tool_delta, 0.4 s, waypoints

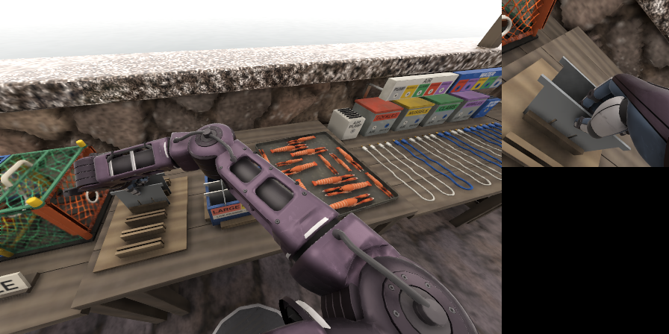R -362 431 334, 0 100 0, -26 0 97, 0, tips 13 35 104, 20 45 105, 5 45 104, -8 34 54, -18 33 49. Base. Head -31 44. Camera 529, 0 69 72, 100 0 0

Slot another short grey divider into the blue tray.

R500500492500500500501t507538473i495480489m498481487r500500497l500500497 B500500500
